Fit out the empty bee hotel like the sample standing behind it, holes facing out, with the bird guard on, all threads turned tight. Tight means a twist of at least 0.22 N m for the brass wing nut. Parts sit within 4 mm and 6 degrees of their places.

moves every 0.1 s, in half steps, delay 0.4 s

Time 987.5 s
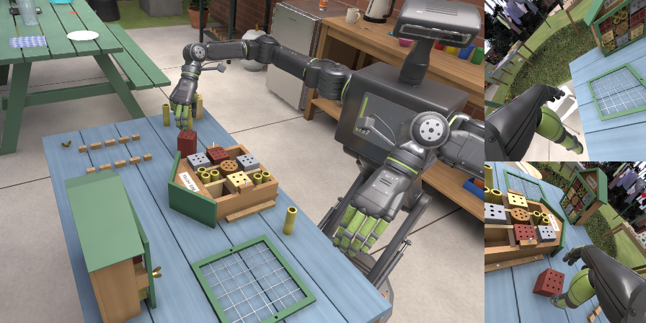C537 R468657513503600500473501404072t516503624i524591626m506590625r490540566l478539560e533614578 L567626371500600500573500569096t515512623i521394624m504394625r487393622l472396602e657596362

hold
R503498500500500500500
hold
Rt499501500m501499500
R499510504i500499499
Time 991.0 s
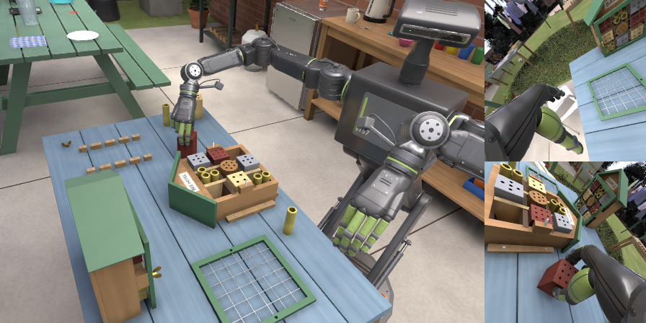C537 R468674514500600499486499401052t517516625i521583626m503583626r490540566l479539559e531615576 L567626371500600500573500569096t515512623i521394624m504394625r487393622l472396602e657596362

R503470500
R503438500
R505404496
R508382489500498500500
R520380467500490500500
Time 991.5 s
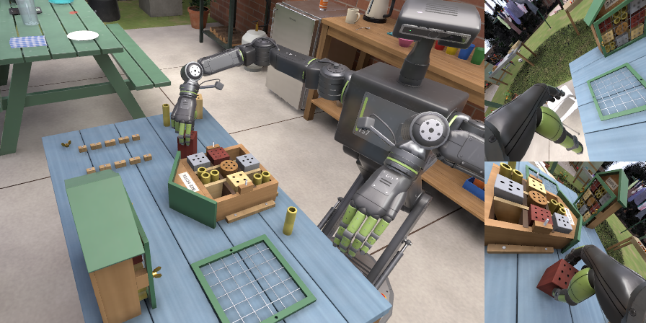C537 R468674514500600499486499401052t517514625i522581625m504581625r490540566l479539559e531615576 L567626371500600500573500569096t515512623i521394624m504394625r487393622l472396602e657596362

R531396443500484500500
R541428416502476501500
R547458398502472501500
R552482389500468500500
R556492387500468500500
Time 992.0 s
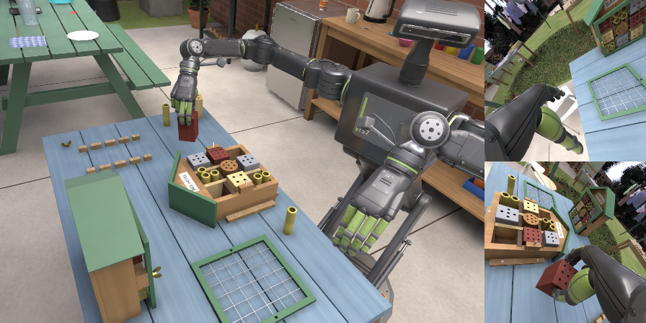C537 R469651511500600499489499401052t517514625i522580625m504580625r490540566l479539559e530614576 L567626371500600500573500569096t515512623i521394624m504394625r487393622l472396602e657596362

R556496387500468500500e458496433
R557496385500468500500e458494423
R555498384500468500500e460498417
R553502390500470500500e464500412
R546502407500474500500e472500418
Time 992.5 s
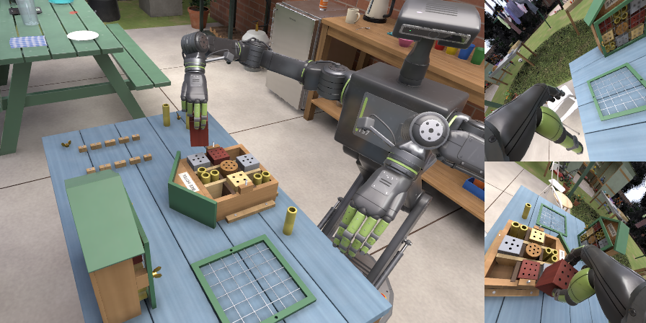C537 R481641484499600500515500401052t517514625i522580625m504580625r490540566l479539559e519614562 L567627371500600500573500569096t515512623i521394624m504394625r487393622l472396602e657596362

R537508428500480500500e481500435
R526510452498486499500
R515510471497492500500
R508510486499496502500
R506508495
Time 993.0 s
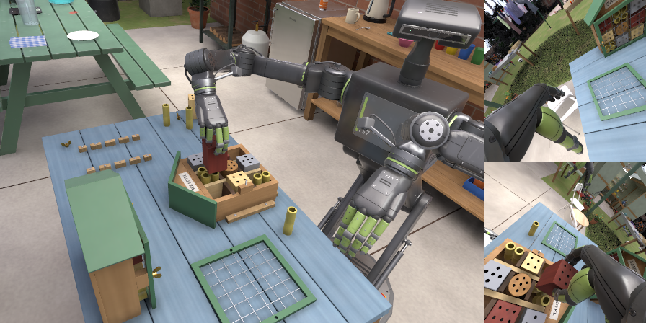C537 R494641457500600501540501408052t517514625i522580625m504580625r490540566l479539559e509613541 L567627371500600500573500569096t515512623i521394624m504394625r487393622l472396602e657596362

R503504500
R502502501
R502500501
hold
hold
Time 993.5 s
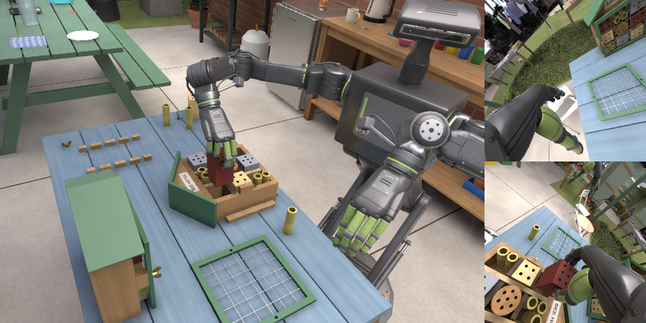C537 R498645447499600501549501413052t517514625i522580625m504580625r490540566l479539559e508614534 L567626371500600500573500569096t515512623i521394624m504394625r487393622l472396602e657596362

hold
hold
hold
hold
R503510500498496503500
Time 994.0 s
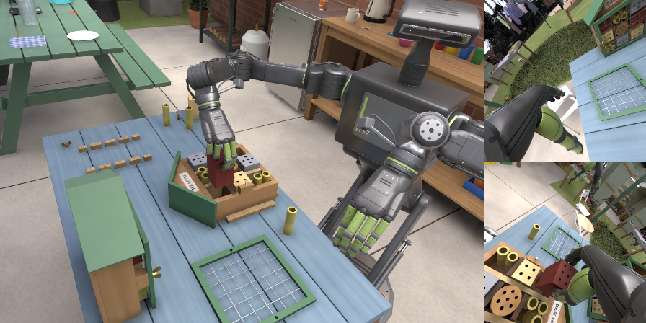C537 R498646447499600501549501413052t517514625i522580625m504580625r490540566l479539559e508614534 L567626371500600500573500569096t515512623i521394624m504394625r487393622l472396602e657596362

R501524498497494508500
R503532500498496506500
R503532500498498503500
R503532500
R503524500
R503512502
